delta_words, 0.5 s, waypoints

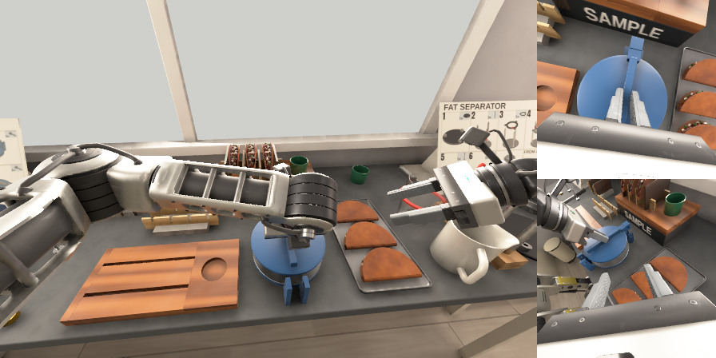R 248 263 277, -73 62 30, 38 0 92, 60. L 43 344 285, -4 86 50, 100 0 9, 14. Base. Head -2 36. Camera 432, 0 58 81, 100 0 0

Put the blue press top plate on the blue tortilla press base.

R up 1 tipaway 0 L down 3 near 2 tipaway 0 close 14 B500500500
